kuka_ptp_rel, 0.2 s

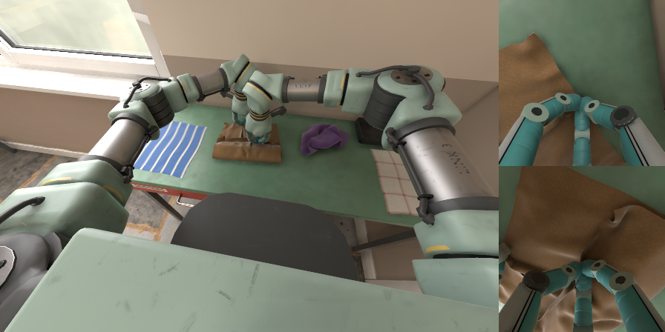R joints 94 3 -104 84 -122 87 50, 538 58 770, 20 3 -98, -97 -12 -20, 0, tips 0 -7 147, 7 3 149, -2 4 148. L joints 80 20 -83 69 -141 102 27, 643 130 756, 18 3 -98, 97 16 19, 0, tips 0 4 147, 9 -4 147, -9 -5 147. Torso joints 224. Base. Head 10 56. Camera 96 13 1248, 55 10 -83, 17 -99 0

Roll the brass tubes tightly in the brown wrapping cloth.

R: GRIP(52.4)
L: GRIP(0.2)
L: SET_index({index_x -3.8, index_y 1.8, index_z 0.4})
L: SET_middle({middle_x 2.8, middle_y 0.9, middle_z 0.2})
